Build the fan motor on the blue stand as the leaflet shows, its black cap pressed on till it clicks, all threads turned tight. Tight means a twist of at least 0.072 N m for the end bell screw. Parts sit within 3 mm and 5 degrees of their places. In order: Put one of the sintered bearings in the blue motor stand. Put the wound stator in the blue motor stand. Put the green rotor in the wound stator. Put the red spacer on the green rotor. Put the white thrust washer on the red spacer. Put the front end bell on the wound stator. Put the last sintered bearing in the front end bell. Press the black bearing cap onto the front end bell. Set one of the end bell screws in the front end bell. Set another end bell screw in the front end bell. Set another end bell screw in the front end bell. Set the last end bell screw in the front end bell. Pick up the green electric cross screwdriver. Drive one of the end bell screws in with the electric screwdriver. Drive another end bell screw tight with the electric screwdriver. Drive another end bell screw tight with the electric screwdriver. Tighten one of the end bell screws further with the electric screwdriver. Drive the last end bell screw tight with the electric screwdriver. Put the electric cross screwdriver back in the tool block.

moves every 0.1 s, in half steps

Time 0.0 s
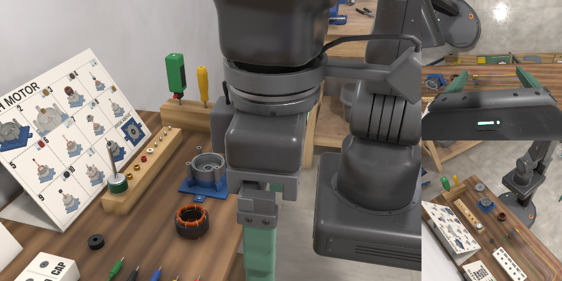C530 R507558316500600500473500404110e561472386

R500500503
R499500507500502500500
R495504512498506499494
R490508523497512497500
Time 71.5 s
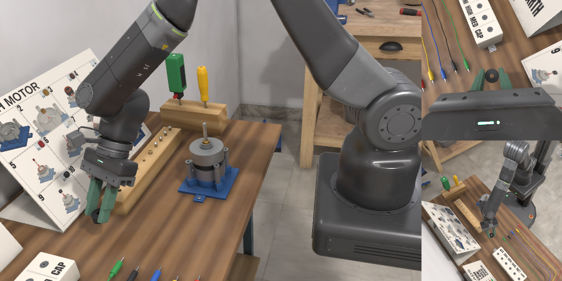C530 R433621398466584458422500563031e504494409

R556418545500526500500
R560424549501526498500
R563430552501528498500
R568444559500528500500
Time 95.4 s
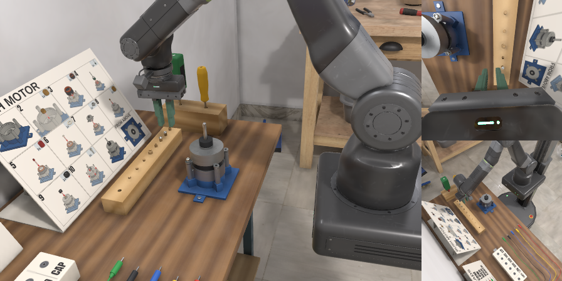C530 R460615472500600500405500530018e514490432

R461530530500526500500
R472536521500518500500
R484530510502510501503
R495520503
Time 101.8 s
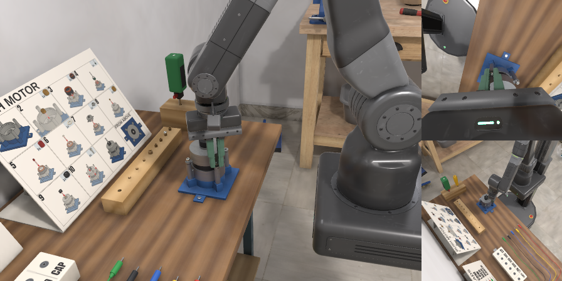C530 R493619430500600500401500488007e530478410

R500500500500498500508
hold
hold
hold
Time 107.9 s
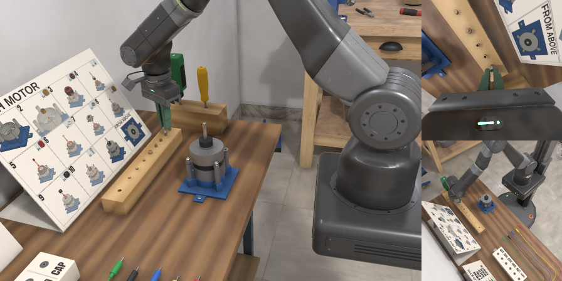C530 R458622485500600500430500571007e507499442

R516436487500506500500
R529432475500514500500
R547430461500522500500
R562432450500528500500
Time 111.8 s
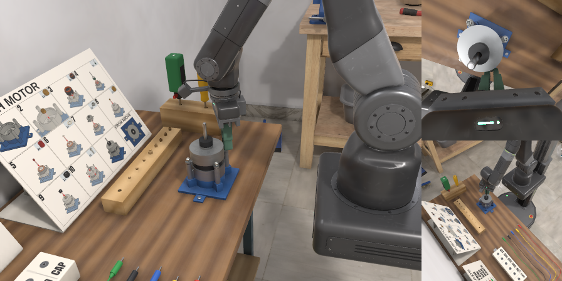C530 R500619448500600500487500599007e532478420

hold
R500500500500500500510
R500500500500500500508
hold
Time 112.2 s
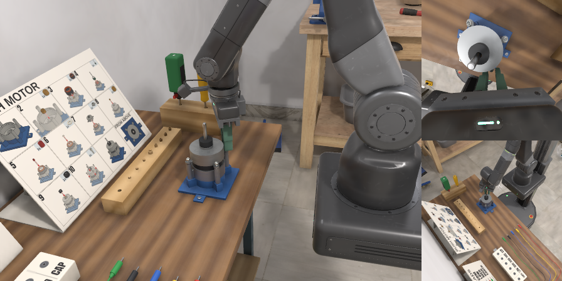C530 R499619448500600500487500599017e532478420

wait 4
R501500498
hold
hold
hold
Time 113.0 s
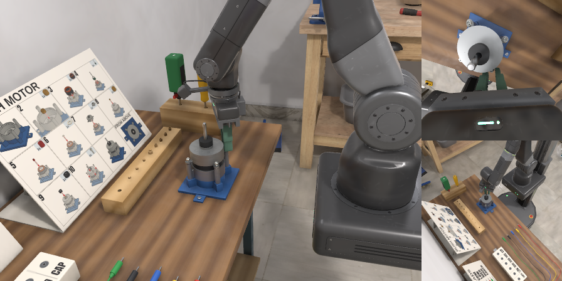C530 R499619448500600500487500599015e531478420

R503490500
R504478501
R515460507
R521446515500502500508
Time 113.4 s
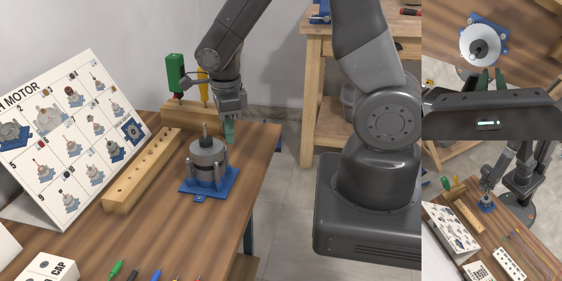C530 R501613449500600500487500599015e537476419

R505432531500508500500
R482424548500512500517
R468422562500516500500
R463426568500518500510
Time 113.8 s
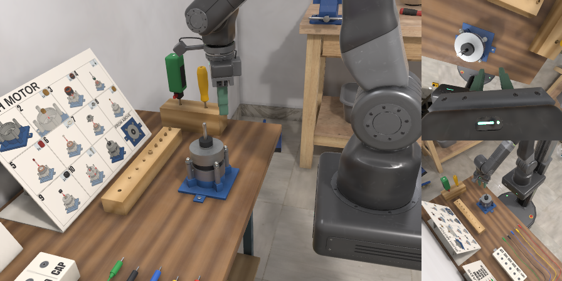C530 R497597460500600500497500600041e547473418

R460432571500518500500
R459438575500518500508
R455450583501518498500
R452460586501518498505
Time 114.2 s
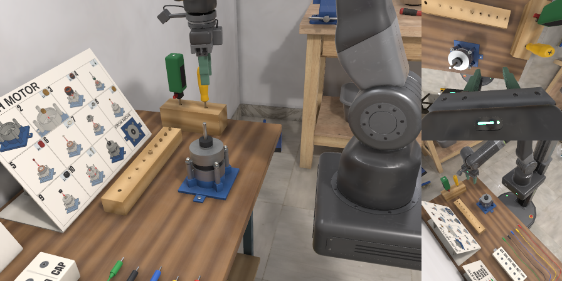C530 R488585477500600500510500599055e545474423

R450468589500518500500
R451472590502518501507
R451474590502518501500
R451472590502518501500
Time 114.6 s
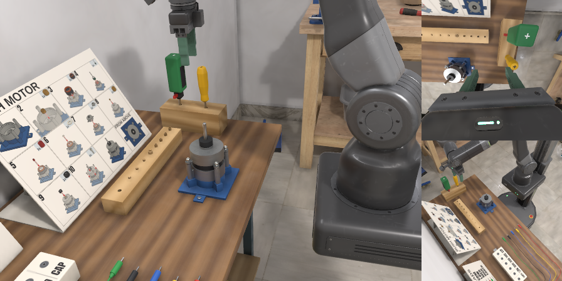C530 R477579496500600500524500597062e535480433

R453474589500518500500
R454480584500516500500
R460494574502514501500
R469504558503512500500
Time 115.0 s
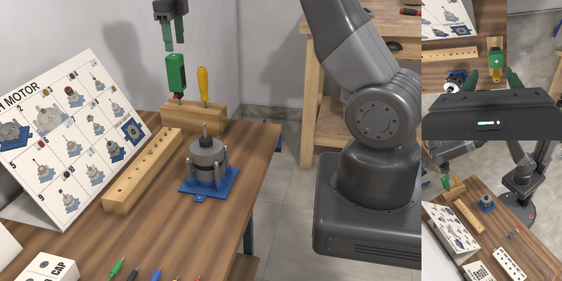C530 R468576514500600499535501594062e525488445

R481512534503508500500
R491516513502504501500
R499510502
hold
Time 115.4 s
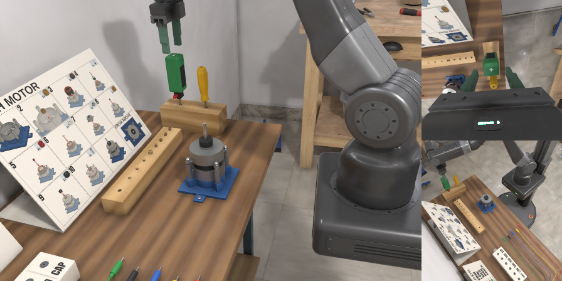C530 R466579517500600500537500593062e522491449

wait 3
R501496496
hold
hold
R503498497
hold
hold
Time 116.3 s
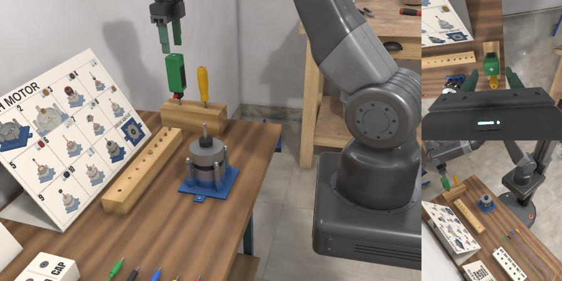C530 R466579517500600500537500593062e522491449

R500506497
R498516496
R498534496
R500550497500502500500
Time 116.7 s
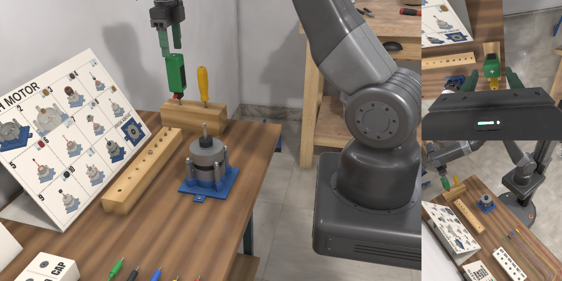C530 R465583517500600500537500593062e521492449

R501562498
R501564498
R503560497
R500548497
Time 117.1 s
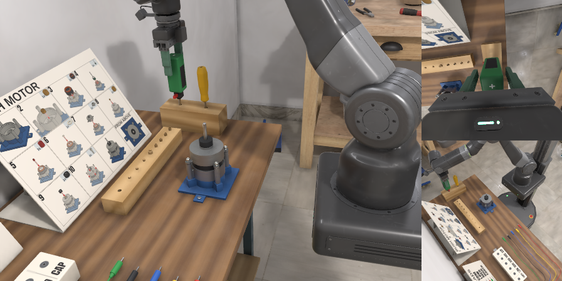C530 R465596517500600500538500592062e518496452

R500534497
R503520497
R503508497
hold
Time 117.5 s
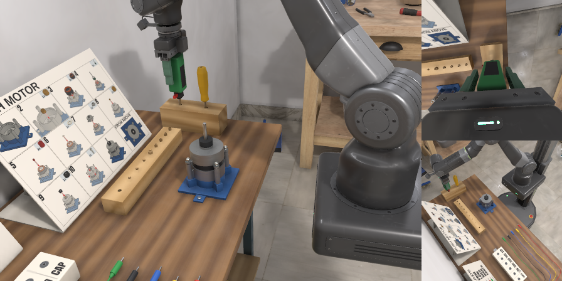C530 R465602517500600500538500592062e516498453

hold
R501498498500500500460
R501496498500500500460
R501498498500500500460
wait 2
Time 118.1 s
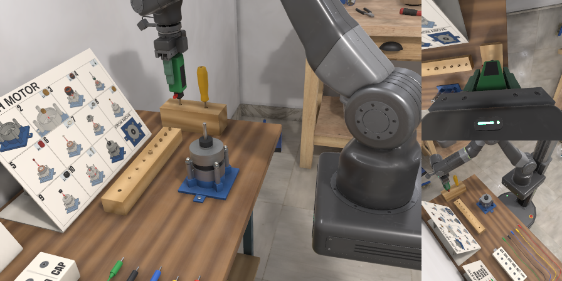C530 R465602517500600500538500592042e516498454

R501498496500500500460
R501498496500500500490
R501498496500500500490
R501498498500500500490
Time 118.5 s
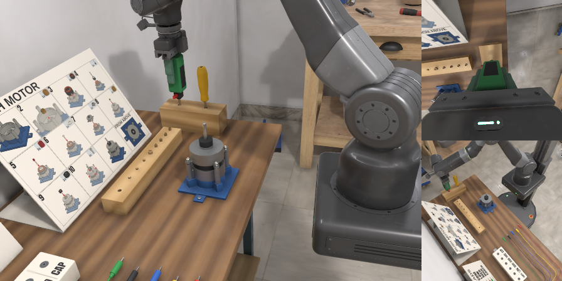C530 R465602517500600500538500592042e516498453

hold
hold
hold
hold
R503488497
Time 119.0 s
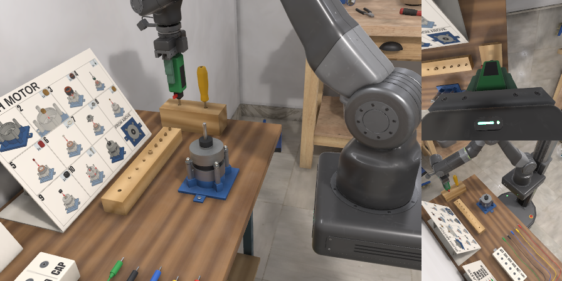C530 R465602517500600500538500592042e516498454

R503476497
R503454497
R500438497
R500424497
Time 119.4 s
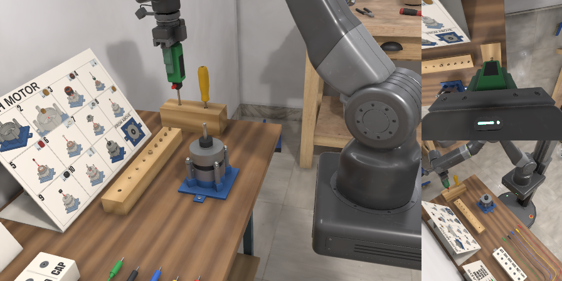C530 R465592517500600500538500592042e518495452

R501420496
R500424484500496500500
R497432466500492500500
R494448437500486500500
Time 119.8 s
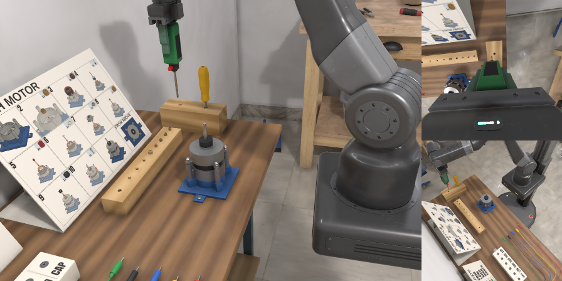C530 R465577512500600500534500594042e522490447

R493466410500480500500
R494478394500476500500
R495482393500476500500
R506482395500476500500
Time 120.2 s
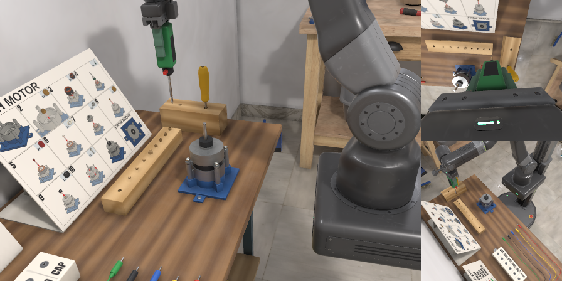C530 R463573490500600501518499598042e528483434

R518482397498474499500
R531482400497474500500
R541484403499476502500
R553486408500476500500
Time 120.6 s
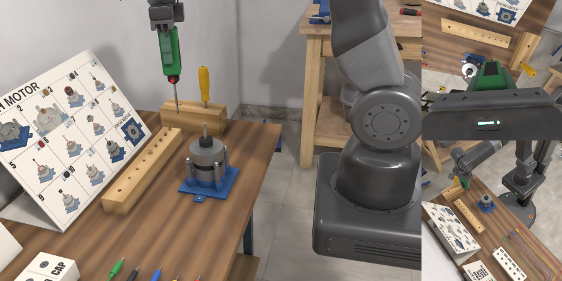C530 R470570469500600500499500600042e539476422

R557488415498476499500
R557498422498478499500
R549512431500482500500
R531528458500488500500
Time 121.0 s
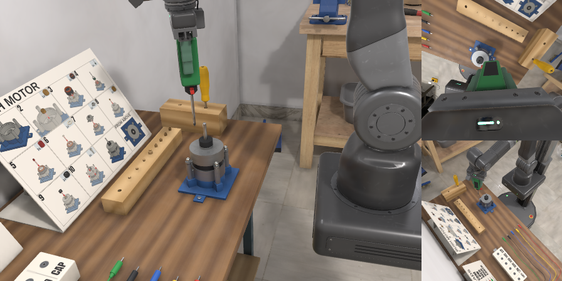C530 R481572454500600501484499599042e552472414

R512540484
R501538498
R500524500
R503508500
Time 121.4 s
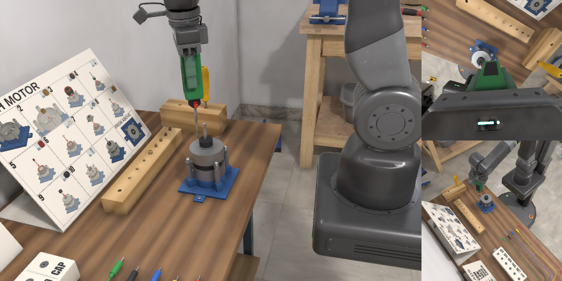C530 R481579453500600500483500599042e550472414

hold
hold
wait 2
R500498500
R502500501
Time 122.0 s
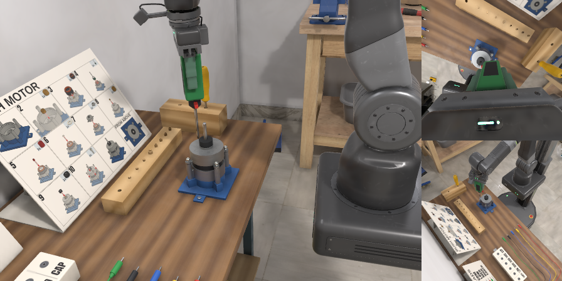C530 R481579453500600500483500599042e550472414

hold
hold
hold
R501504498
R500510497
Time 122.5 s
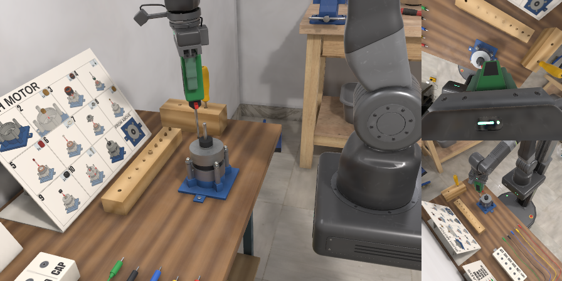C530 R481580453500600500483500599042e550472414

R498512499
R501510498
R503512500
R503512500
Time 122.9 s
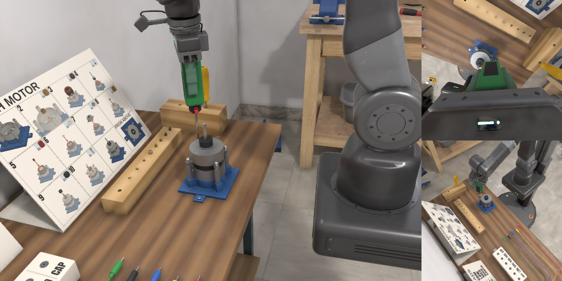C530 R481582453500600500483500599042e548472415

R501514498
hold
R500516500
hold
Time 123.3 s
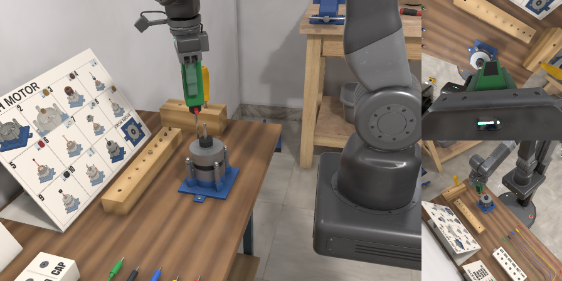C530 R481583453500600500483500599042e548473415

hold
hold
hold
hold
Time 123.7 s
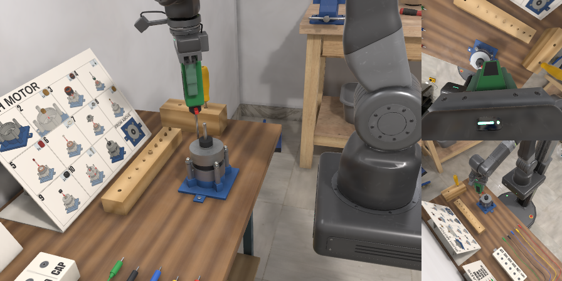C530 R481583453500600500483500599042e548473415

hold
R501514498
hold
hold
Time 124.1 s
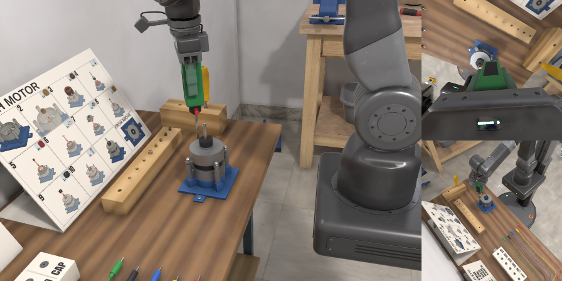C530 R481583453500600501483499599042e548473415

R502514501
hold
R501506498500496500500
R501496498500492500500
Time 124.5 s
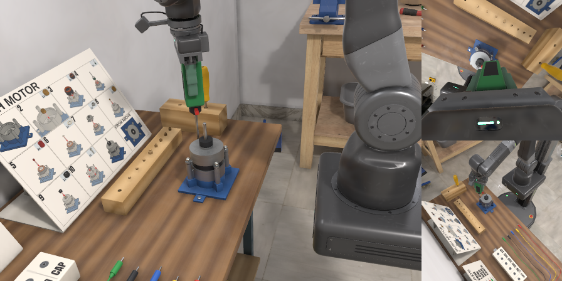C530 R481583453500600500482500598042e548473415

R501478498500492500500
R497460497
R476456482500502500500
R457464461500506500500
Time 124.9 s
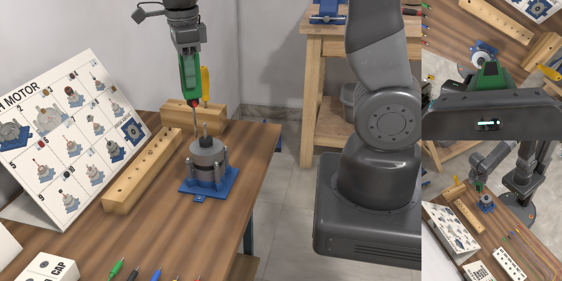C530 R479577452500600500479500598042e550472414

R471478430500506500500
R503488408500506500500
R541494406
R564500423
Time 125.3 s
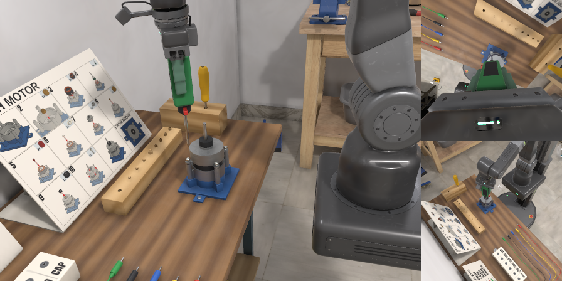C530 R478574435500600501483499599042e555471409

R572506462
R568512498
R546516511
R523518507
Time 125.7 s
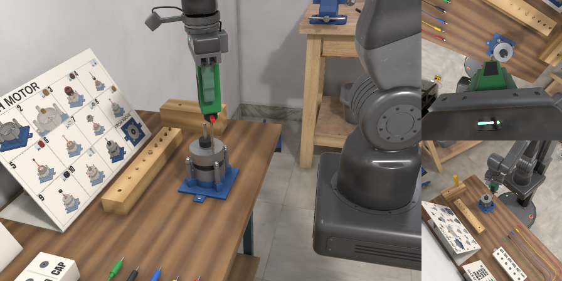C530 R491577431500600500483500599042e567470408

R506512502
hold
hold
hold
R501506498
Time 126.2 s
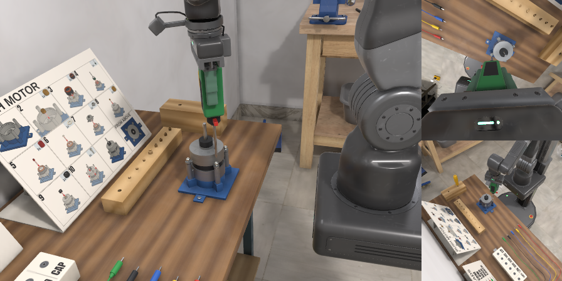C530 R492579431500600500483500599042e566470408

R501514498
R500516500
R500512500
R500512500
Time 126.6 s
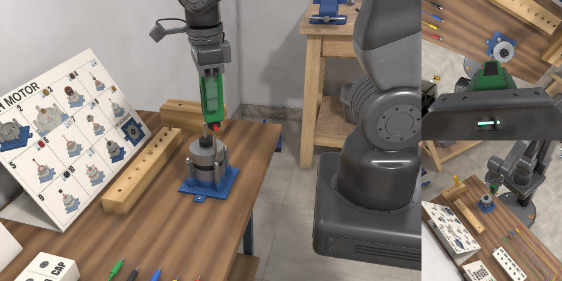C530 R492582431500600500483500599042e564470408

R500512500
R501512498
R501516498
hold
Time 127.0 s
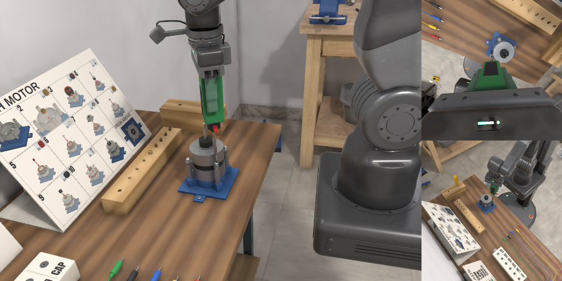C530 R492583431500600501483499599042e563470408

hold
hold
hold
hold
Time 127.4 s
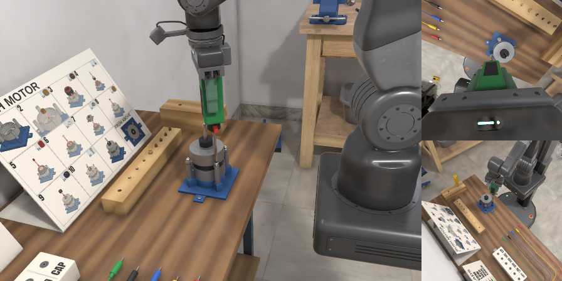C530 R492583431500600501483499599042e563470408

R502514501
hold
R500516500
hold
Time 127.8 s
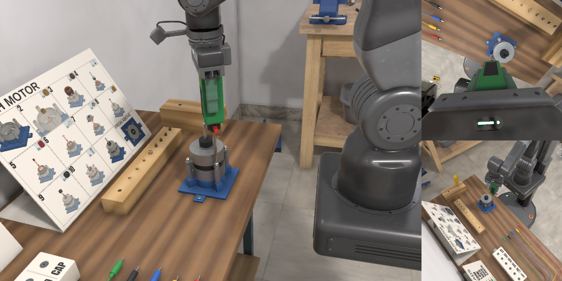C530 R492583431500600500483500599042e563470408

hold
hold
hold
hold
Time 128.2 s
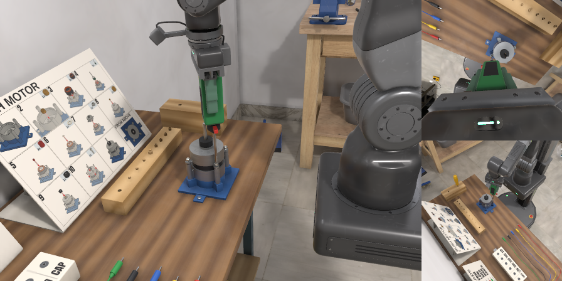C530 R492583431500600500483500599042e563470408

hold
hold
R501516498
hold
